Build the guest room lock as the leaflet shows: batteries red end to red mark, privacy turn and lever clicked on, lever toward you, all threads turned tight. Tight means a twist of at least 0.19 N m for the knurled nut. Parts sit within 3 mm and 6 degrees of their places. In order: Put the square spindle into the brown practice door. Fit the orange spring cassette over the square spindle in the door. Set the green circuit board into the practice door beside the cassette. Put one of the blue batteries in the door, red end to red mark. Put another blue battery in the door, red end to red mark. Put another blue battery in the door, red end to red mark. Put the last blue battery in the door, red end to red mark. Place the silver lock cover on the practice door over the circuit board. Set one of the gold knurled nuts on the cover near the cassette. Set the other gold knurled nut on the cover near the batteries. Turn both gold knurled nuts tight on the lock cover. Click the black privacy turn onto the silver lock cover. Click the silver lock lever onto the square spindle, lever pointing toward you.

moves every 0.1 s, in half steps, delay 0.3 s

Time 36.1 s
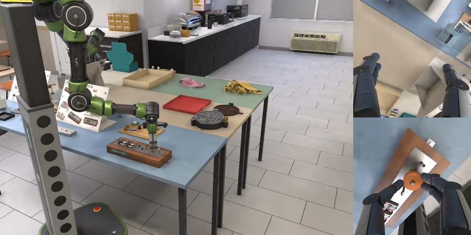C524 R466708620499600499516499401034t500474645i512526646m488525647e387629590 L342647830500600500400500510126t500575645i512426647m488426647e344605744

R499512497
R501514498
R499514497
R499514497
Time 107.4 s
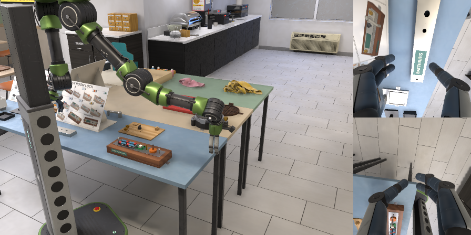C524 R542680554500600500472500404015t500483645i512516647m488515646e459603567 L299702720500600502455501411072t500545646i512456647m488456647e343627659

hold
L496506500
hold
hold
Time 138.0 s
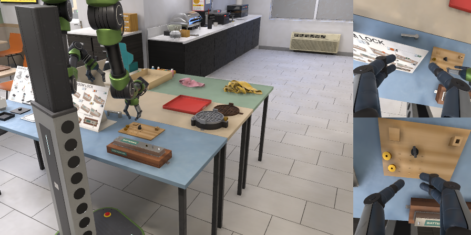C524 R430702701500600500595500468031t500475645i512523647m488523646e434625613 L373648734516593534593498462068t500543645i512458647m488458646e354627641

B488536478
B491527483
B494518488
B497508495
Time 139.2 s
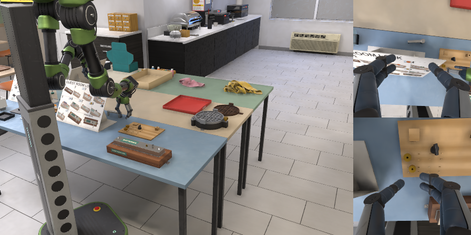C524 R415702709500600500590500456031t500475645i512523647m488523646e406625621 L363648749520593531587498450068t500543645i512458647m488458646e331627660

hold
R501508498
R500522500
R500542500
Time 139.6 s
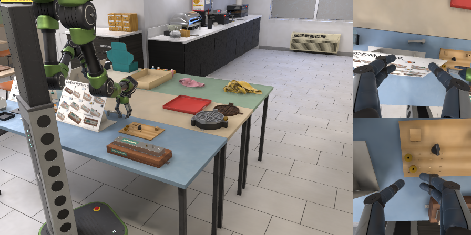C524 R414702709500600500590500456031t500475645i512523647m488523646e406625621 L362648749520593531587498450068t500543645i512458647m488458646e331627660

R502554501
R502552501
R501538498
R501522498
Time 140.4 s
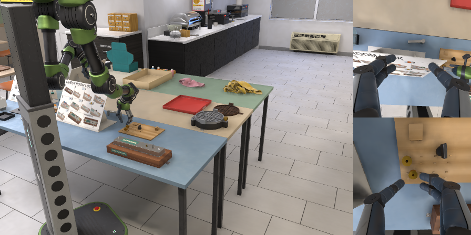C524 R415713710500600500590500456031t500475645i512523647m488523646e408623626 L362648749520593531587498450068t500543645i512458647m488458646e331627660

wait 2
R499506497502496501500
R500512496502492501500
R500526496502486501500
R500536496500480500500
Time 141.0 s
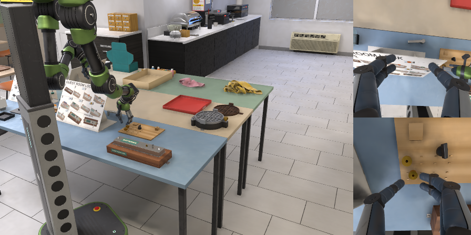C524 R415714710500600500590500456031t500475645i512523647m488523646e408623626 L362648749520593531587498450068t500543645i512458647m488458646e331627660

R499540497500482500500
R499536497
R499528497
R499520497
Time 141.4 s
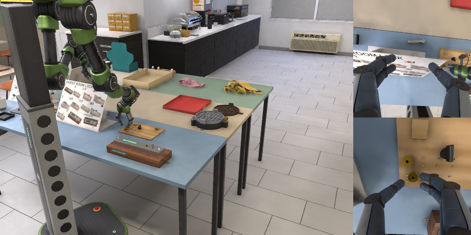C524 R415719709500600500593500464031t500475645i512523647m488523646e409622630 L362648749520593531587498450068t500543645i512458647m488458646e331627660

hold
hold
R501500498
Rt500504500i500496500m500497500
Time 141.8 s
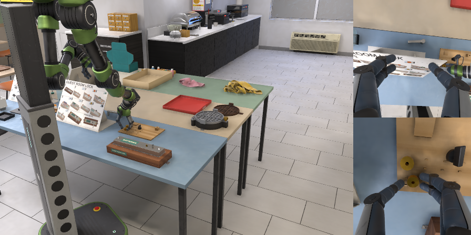C524 R415724709500600500594500467031t500475645i512523647m488523646e411619635 L362648749520593531587498450068t500543645i512458647m488458646e331627660

Rt500505500i500495500m500496500
Ri500495500
Rt500505500i500495500m500496500
Rt500505500i500495500m500496500
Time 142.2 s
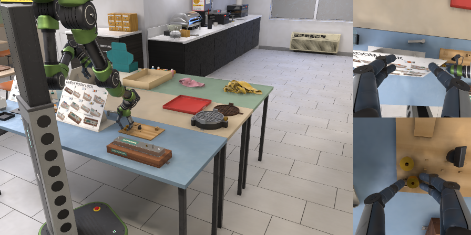C524 R415724709500600500594500467030t500476645i512523647m488523646e411618636 L362648749520593531587498450068t500543645i512458647m488458646e331627660

Ri500495500
Rt500501500i500499500m500501500
R499500497t500504498i500497498m500498499
Rt500508496i500494497m500494498
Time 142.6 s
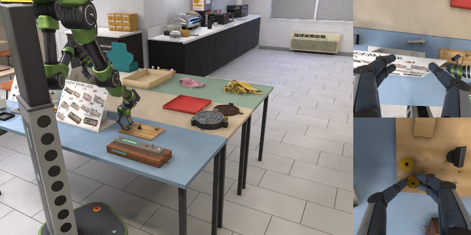C524 R415724710500600500594500467020t500481646i512517647m488519646e411618636 L362648749520593531587498450068t500543645i512458647m488458646e331627660

Rt500509496i500493497m500493498
Rt500506498i500495499m500494499
hold
hold
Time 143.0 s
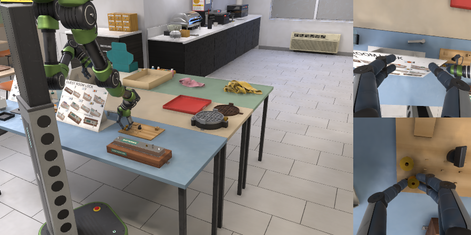C524 R415724709500600500594500467017t500483645i512516646m488518646e411618636 L362648749520593531587498450068t500543645i512458647m488458646e331627660

R499490497i500495498m500494498
R500478496
R510464480
R522452462500502500500
R542446432500508500500
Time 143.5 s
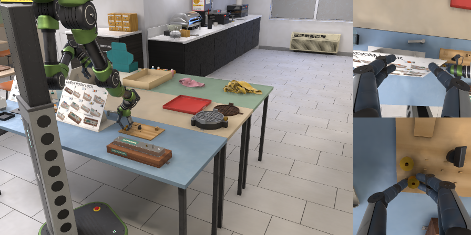C524 R415724709500600500594500467017t500483645i512516647m488518647e411618636 L362648749520593531587498450068t500543645i512458647m488458646e331627660

R556444409500512500500t500507498
R569446389500516500500t500508497i500494498m500493497
R573448380500518500500t500509497i500493498m500492497
R578452376498520499500
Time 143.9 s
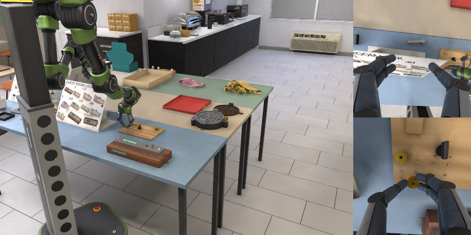C524 R418717705499600500594501465017t500483645i512516646m488518646e409624625 L362648749520593531587498450068t500543645i512458647m488458646e331627660

R579456374498522499500t500509497
R579460372498524499500
R579464372498526499500
R579466372498526499500
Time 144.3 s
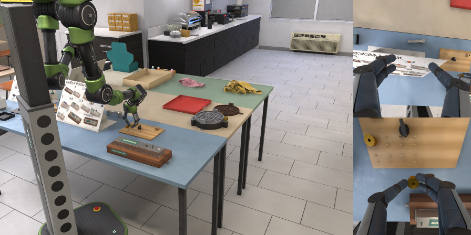C524 R430708685499600501590501456016t500483645i512516646m488517646e405629605 L362648749520593531587498450068t500543645i512458647m488458646e331627660

R579468372498526499500
R580472370498524499500
R581476369498524499500
R583480370496522498500
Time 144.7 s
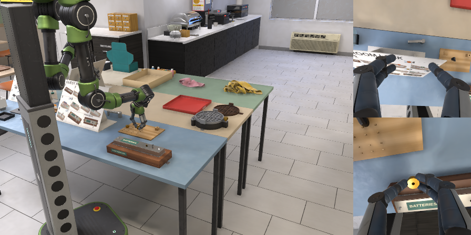C524 R442702667499600501583501445016t500483645i512516646m488517646e399630594 L362648749520593531587498450068t500543645i512458647m488458646e331627660

R580486370496522498500
R579496374496520498500
R576506379498518499500
R564520398498512499500
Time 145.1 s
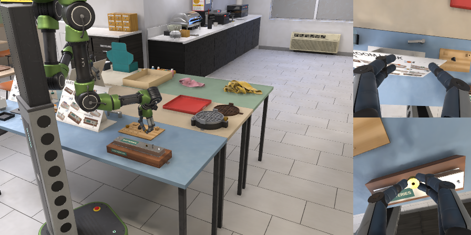C524 R458697642499600501573502432016t500483645i512516646m488517646e395630591 L362648749520593531587498450068t500543645i512458647m488458646e331627660

R550530420498508499500
R530532450
R516526472
R506516489
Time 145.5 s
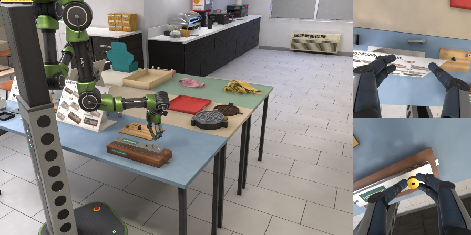C524 R471697622500600501566501425016t500483645i512516646m488517646e399630593 L362648749520593531587498450068t500543645i512458647m488458646e331627660

R500508496t500505498i500495498m500494498
hold
R498502499
Rt500506498
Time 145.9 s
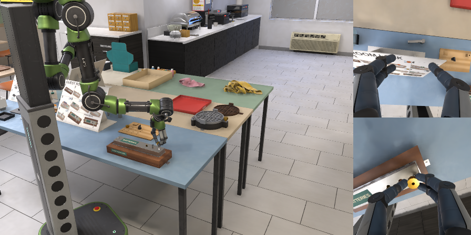C524 R475702616500600500564501424016t500483645i512516646m488517646e403630593 L363648749520593531587498450068t500543645i512458647m488458646e331627660

hold
hold
hold
hold
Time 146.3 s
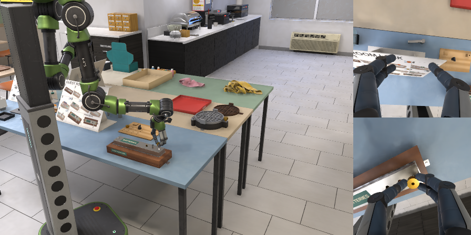C524 R475703615500600500565500424017t500483645i512515646m488517646e403630593 L362648749520593531587498450068t500543645i512458647m488458646e331627660

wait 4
R496500498
R496502495
R497506494
R496510495
R497512496
R498510499
R500508500
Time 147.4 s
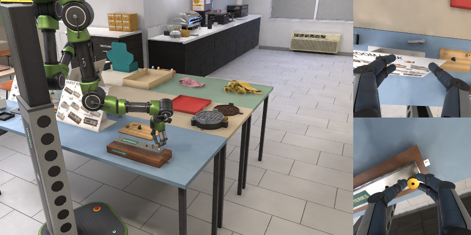C524 R475704615500600500565500424017t500483645i512515646m488517646e403630593 L362648749520593531587498450068t500543645i512458647m488458646e331627660

R498506499
R498506499
R498508499
R498508499
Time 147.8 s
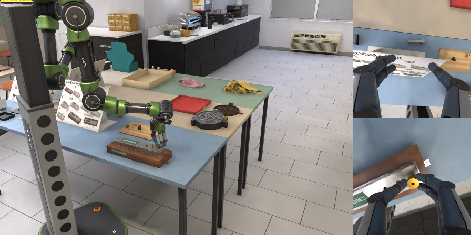C524 R475706615500600500564500424017t500483645i512515646m488517646e403630593 L362648749520593531587498450068t500543645i512458647m488458646e331627660

R498508499i500496499
hold
hold
hold
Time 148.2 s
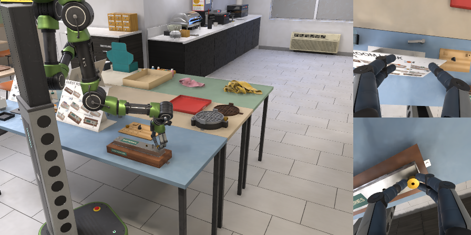C524 R475707615500600500565500424017t500483645i512515646m488517646e403630593 L362648749520593531587498450068t500543645i512458647m488458646e331627660

L504500505501504498500t500491500i500508500m500508500
Rt500507498i500495499m500494498 L515498515504510497500t500488500i500512500m500512500
Rt500508497i500494498m500493497 L535498529513524493500t500488500i500512500m500512500
Rt500509497i500493498m500492497 L554500544522538489500t500488500i500512500m500512500
L574504554538558488500t500497500i500502500m500502500
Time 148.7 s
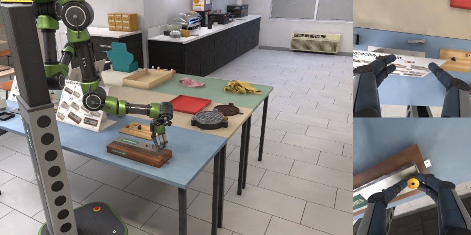C524 R475708615500600500565500424017t500483645i512516646m488517646e403630593 L362648749520593531587498450068t500543645i512459647m488458646e331627660

L587504558552574491500t500491498i500507499m500507499
L588506552566586503500t500499500i500501500m500501500
L581506540572588517500t500492499i500507499m500506499
L568506526575588530500t500499501i500502500m500502500
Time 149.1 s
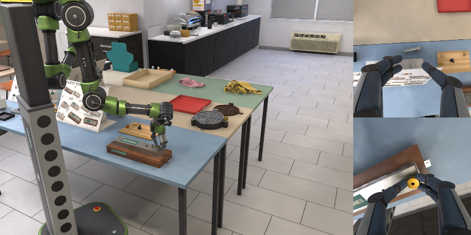C524 R475708615500600500565500424016t500483645i512515646m488517645e403630593 L371648756532588536575501434039t500528645i512473647m488472647e330629667

L556504518575586539500t500496499i500504499m500504499
L548506511572586548500t500489497i500509498m500509498
L543506509569586554500t500501501i500500501m500500501
R498502499 L540506505565586558500i500498501
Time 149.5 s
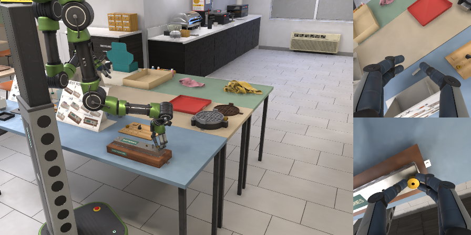C524 R475708615500600500565500424016t500483645i512515646m488517645e403630593 L384649764547575547539530413031t500524645i512476646m488475646e330630674

L537506503558586562500t500507502
L538506501552588565500
L538508500546590569500
L541512494538590571500
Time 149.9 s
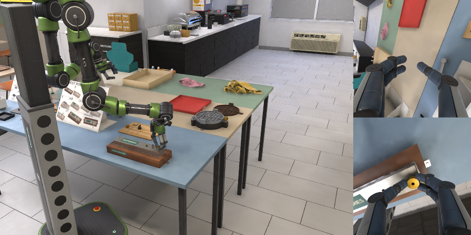C524 R475708615500600500565500424016t500483645i512515646m488517645e403630593 L393650766552568552482568429022t500519644i512480646m488480646e330630678

L546514490529590574500
L550520481520592575500
L554528469510592577500
L555540450498592578500
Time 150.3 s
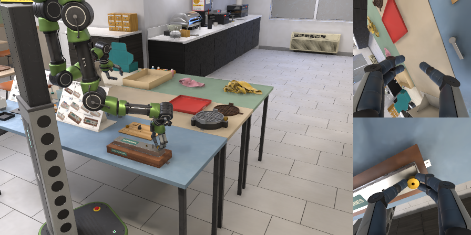C524 R475708615500600500565500424016t500483645i512515646m488517645e403630593 L401652766550575544424562482030t500524645i512477647m488477647e334630683

L556554430489588573500
L548570408482572556500
L538584391481548537500
L522596383484524519500
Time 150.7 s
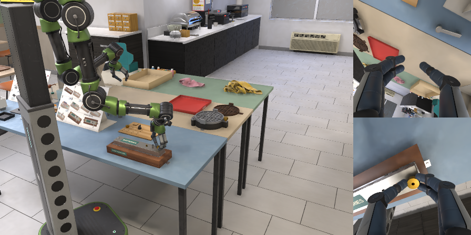C524 R475708615500600500565500424016t500483645i512515646m488517645e403630593 L410658762532591527409522534030t500524645i512477647m488477647e343629690

L511604382486506509500
L501612388487494507500
L498620400486488509500
L495626414488486514500
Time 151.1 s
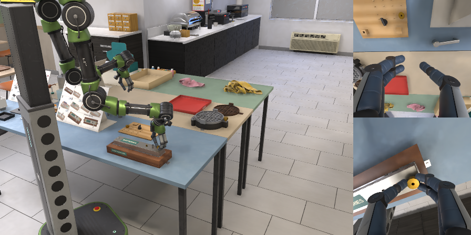C524 R475708615500600500565500424016t500483645i512515646m488517645e403630593 L417671744512599509421504562030t500524645i512477647m488477647e348628689

L495628432489486517500
L493616452494490512500
L495600470
L493572483
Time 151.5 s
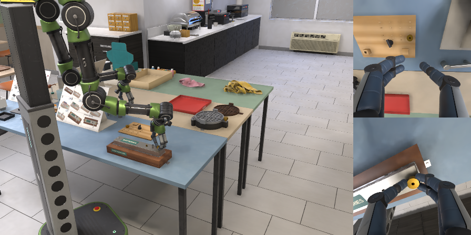C524 R475708615500600500565500424016t500483645i512515646m488517645e403630593 L417692726506600503418503558030t500524645i512477647m488477647e347629687

L497544492
L497522496
L498510499
L498504499
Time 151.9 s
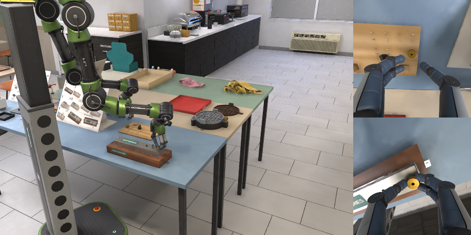C524 R475708615500600500565500424016t500483645i512515646m488517645e403630593 L417710720500600501416500554030t500524645i512477647m488477647e353627687

hold
hold
hold
hold
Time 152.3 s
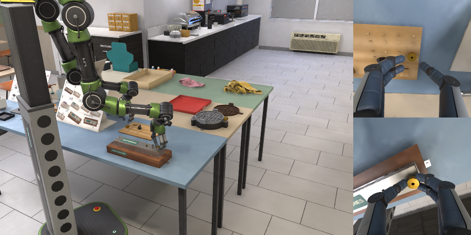C524 R475708615500600500565500424016t500483645i512515646m488517645e403630593 L417713719500600500416500554030t500524645i512477647m488477647e353627687

hold
L497500501
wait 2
L496506503500498500500
L496512503500496500500
L496526503500492500500
L497536501500490500500
L497542501
